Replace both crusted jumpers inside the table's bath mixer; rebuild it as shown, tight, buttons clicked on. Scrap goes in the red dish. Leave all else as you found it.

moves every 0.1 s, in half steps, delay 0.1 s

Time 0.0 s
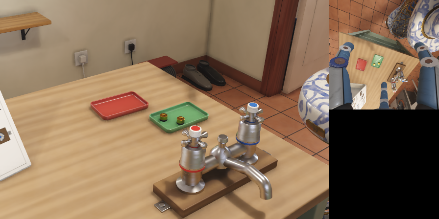C530 R554559515501600500548500412142t500418647i571541647m429541647e634491503

hold
R495500487500498500500t500506500i495497500m505497500
R489502469500496502500t500512500i490494500m510494500
R480508443500492502500t500511500i490494500m510494500
R471516418500490500500t500509499i491495499m509495499
R465524401500488500500t500506500i491495500m509495500
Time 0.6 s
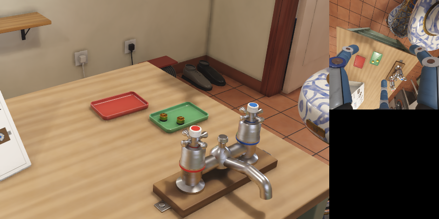C530 R551560504500600501552500414121t500431647i559534647m441534647e631490502

R462528395498488500500t500505500i490495500m510495500
R464530395498488502500t500506500i490494500m510494500
R464532395498488502500t500507500i490494500m510494500
R464532395498486500500t500508500i490494500m510494500
R462532395498486500500t500508500i490494500m510494500
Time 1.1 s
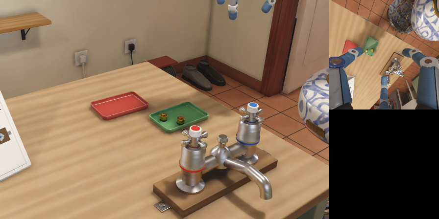C530 R541568477501600501561500421092t500441647i545526647m456526647e618490495

R462534395498488502500t500508500i490494500m510494500
R464534395498488502500t500508500i490494500m510494500
R465532397498488502500t500509500i489494500m511494500
R464534395498488502500t500511500i489494500m511494500
R461536397498488502500t500512500i489494500m511494500
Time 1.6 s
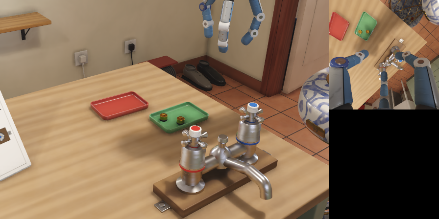C530 R532577450501600501570500428059t500455647i529517647m471517647e603495483

R464536395498488502500t500512500i495497500m505497500
R463538397498486502500t500512500i495497500m505497500
R463538397498486502500t500513500
R465538403498488502500t500505498i491495497m509495497
R468536412500490502500t500515494i479487489m521487489
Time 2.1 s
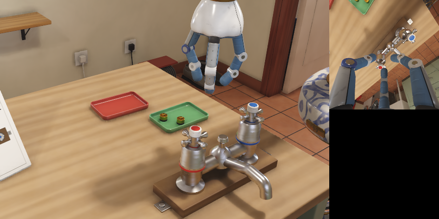C530 R522587423501600500577500437033t500473646i520512646m480512647e587505468

R475534435500492502500t500502499i498499499m502499499
R484532462t500509498i493496497m507496497
R494522485t500495503i512507505m488507505
R498510496
hold
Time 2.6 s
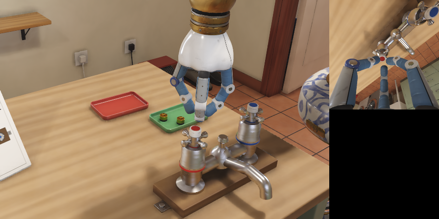C530 R519594413500600501580500440025t500477646i517510645m483510645e582512461

hold
hold
R498502500
R496518500
R494534497t500502501i499499501m501499501
R492538497t500504500i497498500m503498500
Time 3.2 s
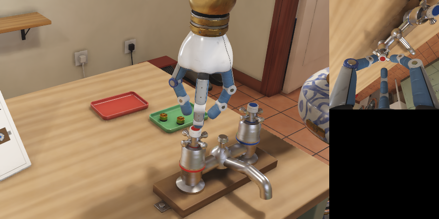C530 R518596413500600500580500440033t500475646i521512646m479512646e581513461

R492534497498500500500t500505500i496498500m504498500
R496520498t500505500i496498500m505498500
Rt500505500i496498500m504498500
R500500500500498500500t500505500i496498500m504498500
Rt500505500i496498500m504497500
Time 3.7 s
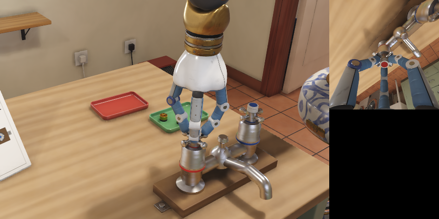C530 R517602412500600500580500440020t500482647i516509647m484509647e579515460

Rt500501500i496498500m504497500
Rt500504498i495497497m505497497
R500500502500498500500t500512494i485491491m515491491
R500500502t500520489i476486483m524487483
Rt500522487i474484481m526485481
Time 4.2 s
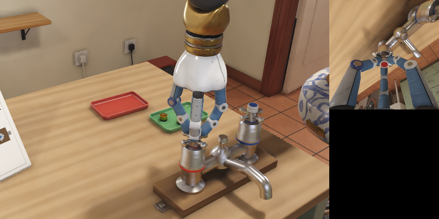C530 R517602412500600500581500441014t500486646i513509646m487507646e579515460

Rm526486481
Rt500520488
Rm526488482
hold
R502494500
R502490500
R502486500
R500486502
R500488500
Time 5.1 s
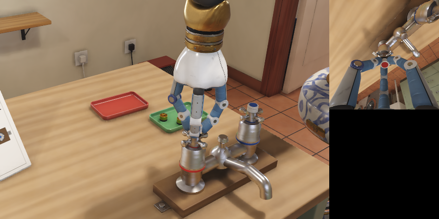C530 R517600412500600500581500441013t500486645i514508646m488507645e579514460

R500488500
R500490500
hold
hold
Ri475483481m526489483
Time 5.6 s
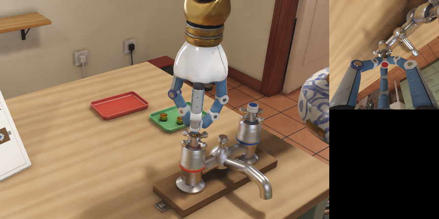C530 R517598412500600500581500441013t500486645i514508646m488507645e579514461

R500498502t500517490i477484483m524490485
R497490508t500514492i480486486m520492488
R492482519t500512494i481489489m516493491
R481484540t500511495i482492490m512493493
R471496559t500509496i483493491m510493494
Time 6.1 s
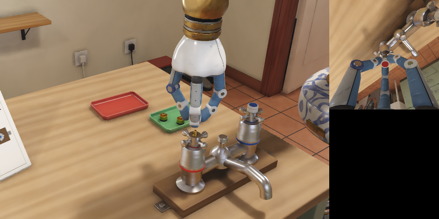C530 R515596417500600499581500441014t500486646i516507646m490509645e579513463

R466522569i484493492m509493495
R466548569502500500500t500509496i485494492m509494495
R471572557t500508496i486494493m509495495
R479586544e474522499
R484596530e473528493
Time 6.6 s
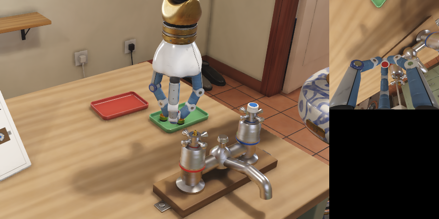C530 R507609432501600500581500441015t500486646i515508646m488508646e574515467

R490596519m509495495e471532491
R495590511e473532491
R499578506t501507497e477530489
R500560502t501507497i487494494
R500542500t501507497
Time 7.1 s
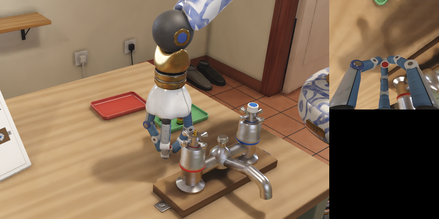C530 R506631435501600500581500441015t500486646i515508646m488508646e567523465

R500526500t501507497m509496496
R500512500t501507497
hold
hold
R500502500
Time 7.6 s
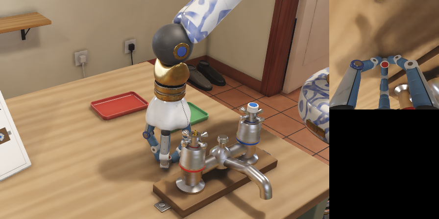C530 R506635435500600500581500441015t500486646i515509646m487508646e566525464

hold
Rt501505498i491495496m507497497
Rt500502499i497498499m502499499
R500500500t500499500i501500500m499500500
R500500500500498500500t500499500i501501500m499501500
Rt500498500i502501500m499501500
